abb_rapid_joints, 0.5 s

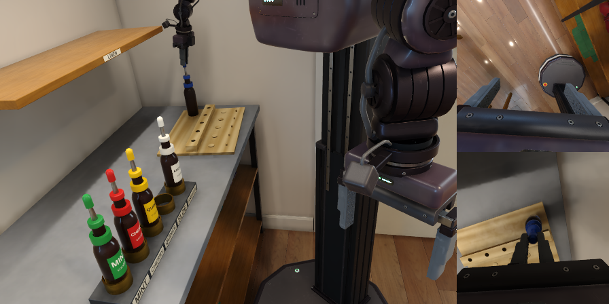R joints -40 91 -110 43 67 12 -169, -61 -806 260, 9 -15 -98, -85 -52 0, 15. L joints -29 98 14 125 -73 -3 127, 336 363 297, 0 0 -100, 0 -100 0, 110. Torso joints 931. Base. Camera 670 523 637, -49 -72 -49, -79 61 -11
T_ROB_R: MoveAbsJ [-39.7,90.8,-110.1,43.1,66.6,11.9,-168.6], vmax, fine, tool0;
T_ROB_R: g_MoveTo 14.8;
T_ROB_L: MoveAbsJ [-29.3,98.1,14.2,124.6,-73.4,-2.7,127.3], vmax, fine, tool0;
T_ROB_L: g_MoveTo 110.0;
Set_torso [930.8];
Set_base [0.0,0.0,0.0];

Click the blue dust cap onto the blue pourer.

T_ROB_R: MoveAbsJ [-39.4,90.1,-109.8,42.4,66.0,12.4,-168.5], vmax, fine, tool0;
T_ROB_R: g_MoveTo 51.8;
T_ROB_L: MoveAbsJ [-29.3,98.1,14.2,124.6,-73.4,-2.7,127.2], vmax, fine, tool0;
Set_base [-0.1,0.1,0.0];
